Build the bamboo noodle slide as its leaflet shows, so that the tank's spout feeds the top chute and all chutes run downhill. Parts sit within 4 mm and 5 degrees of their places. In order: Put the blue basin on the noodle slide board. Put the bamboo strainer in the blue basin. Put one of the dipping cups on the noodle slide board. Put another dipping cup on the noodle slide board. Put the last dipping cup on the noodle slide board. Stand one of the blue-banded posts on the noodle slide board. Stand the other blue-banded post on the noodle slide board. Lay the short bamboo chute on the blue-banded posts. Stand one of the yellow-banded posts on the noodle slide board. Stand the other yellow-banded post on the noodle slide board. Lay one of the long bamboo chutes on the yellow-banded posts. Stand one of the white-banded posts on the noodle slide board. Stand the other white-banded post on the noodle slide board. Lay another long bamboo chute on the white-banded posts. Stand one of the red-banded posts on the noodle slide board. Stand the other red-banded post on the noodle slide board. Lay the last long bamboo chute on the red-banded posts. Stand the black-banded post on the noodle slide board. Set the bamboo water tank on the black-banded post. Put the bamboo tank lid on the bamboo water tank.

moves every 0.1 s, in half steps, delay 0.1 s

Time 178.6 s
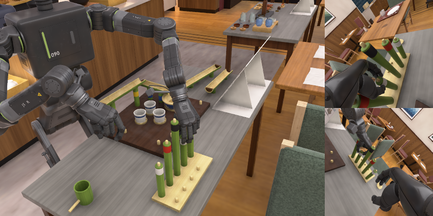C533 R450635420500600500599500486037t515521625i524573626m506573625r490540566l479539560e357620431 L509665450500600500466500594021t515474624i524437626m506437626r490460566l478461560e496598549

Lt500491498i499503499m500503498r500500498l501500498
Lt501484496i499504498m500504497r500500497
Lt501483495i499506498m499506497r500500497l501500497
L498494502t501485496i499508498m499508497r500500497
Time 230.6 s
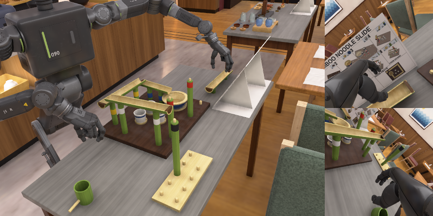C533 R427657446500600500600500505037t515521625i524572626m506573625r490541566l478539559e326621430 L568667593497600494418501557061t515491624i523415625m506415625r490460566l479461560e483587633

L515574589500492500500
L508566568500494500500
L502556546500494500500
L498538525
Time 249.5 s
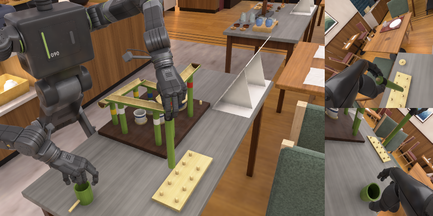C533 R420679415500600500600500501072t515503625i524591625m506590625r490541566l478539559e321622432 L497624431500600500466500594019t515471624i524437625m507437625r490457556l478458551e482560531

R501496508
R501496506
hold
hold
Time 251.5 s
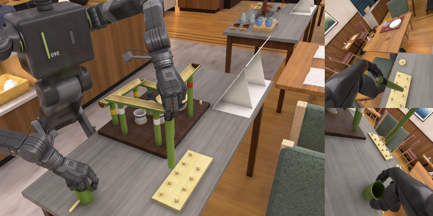C533 R420686416500600500600500500052t515510624i524576625m506577626r490541566l478539559e322625433 L497624431500600500466500594019t515471624i524437625m507437625r490457556l478458551e482560531

R498478502t501513499i499495499m500494498
R502456502i499494499r500500497l501501497
R520434488t500512499i500492499m500492499r500500497
R540424475500498500500i500493499r500500497l501500498
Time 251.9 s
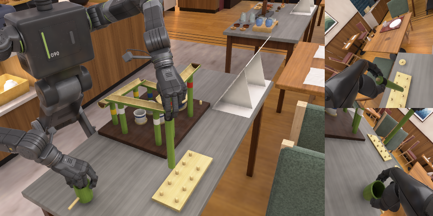C533 R421682415500600500600500500049t515512624i524576625m506577625r490541563l479540557e322624433 L497624431500600500466500594019t515471624i524437625m507437625r490457556l478458551e482560531

R564424458500492500500t500512499r500500497l500500498
R575430451500486500500
R573440453500484500500i499495499r500501497l500500498 Lt502485495i499509497m499506497
R562448459500484500500
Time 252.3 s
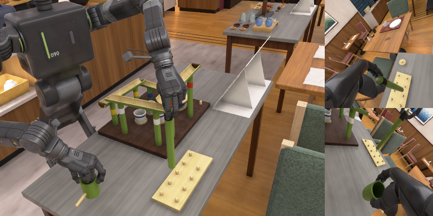C533 R434667406500600501600500507049t515511625i524575625m506576626r490541559l479540554e338620428 L497624431500600500466500594018t515471624i524437625m506438625r490457556l478458551e482560531

R547460469r500501498l500501498
R535470478498494498500
R519482491t501513499r499501498l500501498
hold
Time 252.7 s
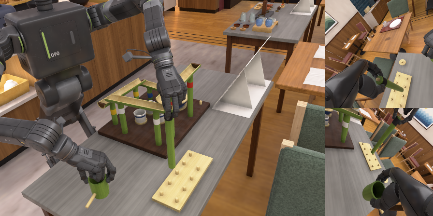C533 R441661401500600500599500512049t515512625i524575625m506576626r490542557l478541552e348617428 L497624431500600500466500594018t516471624i525437625m506438625r490457556l478458551e482560531

hold
hold
R498498502500500500500
hold
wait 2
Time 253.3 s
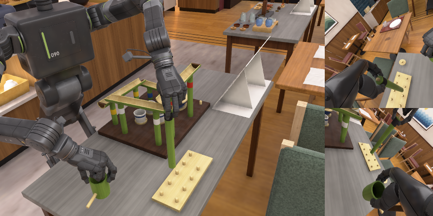C533 R441661401500600500599500512049t515512625i524575625m506576626r490542556l478541551e348617428 L497624431500600500466500594018t516471624i525437625m506438625r490457556l478458551e482560531

B500500502
B500501510
B500503522
B500504535
B501505545
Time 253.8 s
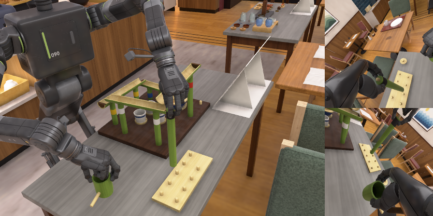C533 R447661404500600500599500516049t515512625i524575625m506576626r490542556l478541551e355617427 L502624436501600500463500593018t516470624i525437625m506438625r490457556l478458551e483560537

B501507555
B500508563
Lt502486496i498510497m500505498 B500509571
B500509577
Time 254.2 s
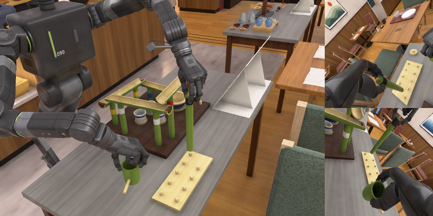C533 R472662419500600500595500532049t515512625i524575625m506576626r490542556l478541551e378617427 L520624459500600500448500585018t516470624i525437625m506438625r490457556l478458551e485560558

B500510582
B500510583
B500510584
B500509580
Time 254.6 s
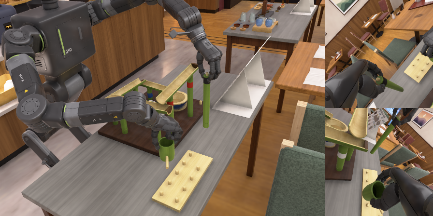C533 R501661447500600500585500553049t515512625i524575625m506576626r490542556l478541551e408617433 L539624497500600500430500571018t516471624i525437625m506438625r490457556l478458551e482560585

B500509579
B500509574
B500508567
B500507558
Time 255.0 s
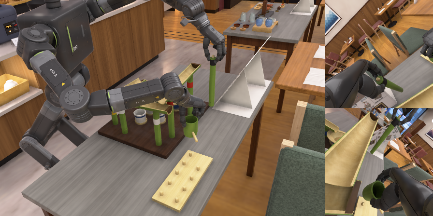C533 R522661479500600500571500570049t515512625i524575625m506576626r490542556l478541551e433617444 L548624536500600500416500554018t516471624i525437625m506438625r490457556l478458551e473560609

B501506549
B501504538
Lt501486496m500504499 B500503527
B500502514
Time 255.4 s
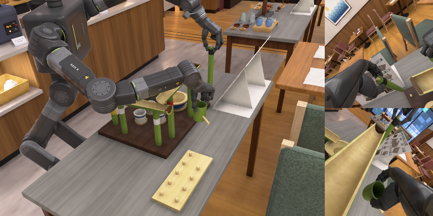C533 R531661500500600500561500579049t515512625i524575625m506576626r490542556l478541551e446617452 L549624560500600500410500543018t516471624i525437625m506438625r490457556l478458551e467560621

hold
hold
hold
hold
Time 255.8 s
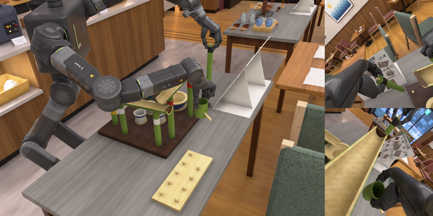C533 R532661502500600500560500580049t515512625i524575625m506576626r490542556l478541551e447617453 L549624563500600500409500541018t516470624i525437625m506438625r490457556l478458551e466560621

hold
hold
L479506494500496500500e499498504
L458516483498494500500e496492511
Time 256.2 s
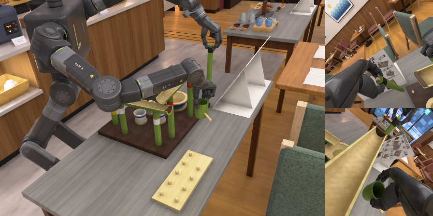C533 R532661502500600500560500580049t515512625i524575625m506576626r490542556l478541551e447617453 L549624563500600500409500541018t516470624i525437625m506438625r490457556l478458551e466560622

L438518470498490498500e495490515
L434516469498490498500e496496515
L453522476498492498500e502512512
L478530490
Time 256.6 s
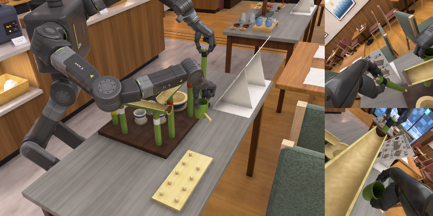C533 R532661502500600500560500580049t515512625i524575625m506576626r490542556l478541551e447617453 L538628557501600499407501536018t516470624i525437625m506438625r490457556l478458551e465558625

L494526499
L498512502
hold
hold
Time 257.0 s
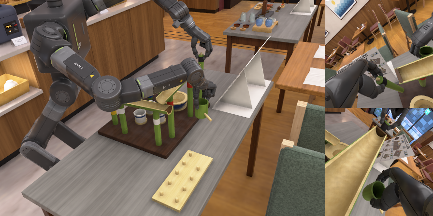C533 R532661502500600500560500580049t515512625i524575625m506576626r490542556l478541551e447617453 L537632556501600499406501535018t516470624i525437625m506438625r490457556l478458551e466561625

hold
hold
hold
hold
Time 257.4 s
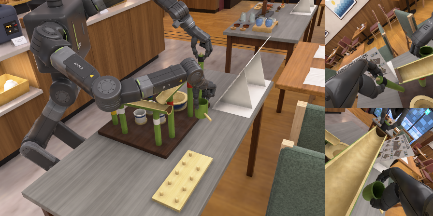C533 R532661502500600500560500580049t515512625i524575625m506576626r490542556l478541551e447617453 L537632556501600499406501535018t516470624i525437625m506438625r490457556l478458551e466561625

hold
L501498506
L505498507
L506498509
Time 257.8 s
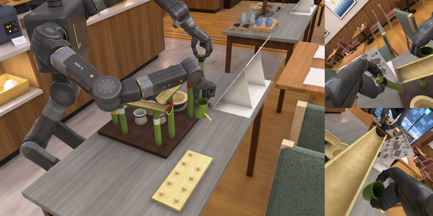C533 R532661502500600500560500580049t515512625i524575625m506576626r490542556l478541551e447617453 L537632557501600499406501535018t516470624i525437625m506438625r490457556l478458551e466561625

L503500506
L499504504
L496508503
Rm499493498r500501500l500501500 L496510501
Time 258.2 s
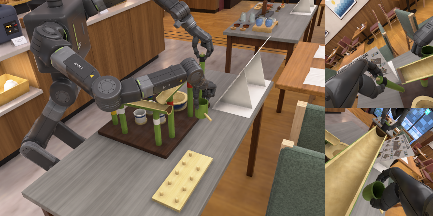C533 R532661502500600500560500580049t515512625i524575625m506576626r490542556l478541551e447617453 L539633557501600499406501535018t516470624i525437625m506438625r490457556l478458551e466562625

L496510503
L498510502
L498510502
L498510502
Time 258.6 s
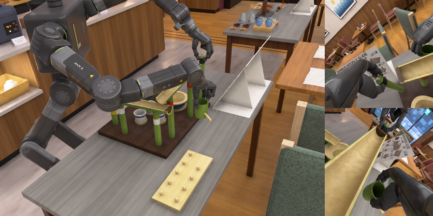C533 R532661502500600500560500580049t515512625i524575625m506576626r490543556l478542551e447617453 L538635557501600499406501535018t516470624i525437625m506438625r490457556l478458551e467563625

L496510501
L492510499502500498500
L489508498
L489508498501500496500
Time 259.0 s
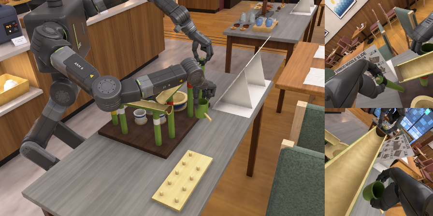C533 R532661502500600500560500580049t515512625i524575625m506576626r490543556l478542551e447617453 L538638557501600499406502535018t516470624i525437625m506438625r490457556l478458551e467564624

L492506499
hold
Rt499513499i500496500
hold
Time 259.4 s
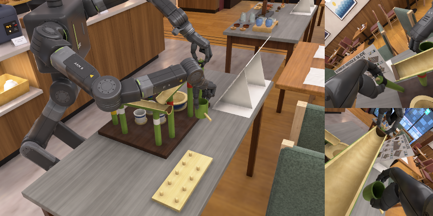C533 R532661502500600500560500580049t515512625i524575625m506576626r490543556l478542551e447617453 L537639556503600500406503535018t516470624i525437625m506438625r490457556l478458551e467563624

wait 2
Lt501493498i498506498m500503499
Lt500499500i500501500m500501500
Lt500501500i500499500m500499500
Lt500501500i500498500m500498500
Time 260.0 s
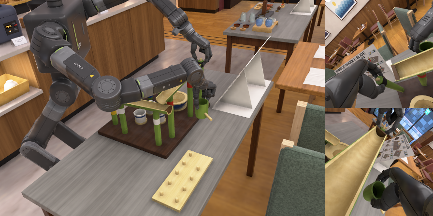C533 R532661502500600500560500580049t514512625i524575626m506576626r490543556l478542551e447617453 L537639556503600500406503535019t515472624i524436625m506438625r490457556l478458551e467563624

Lt500501500i500498500m500497500
L498498502t500502500i500498500m500497500
Rt502513499i500495499
Lt500501500i500499500m500498500r500501502l500501501
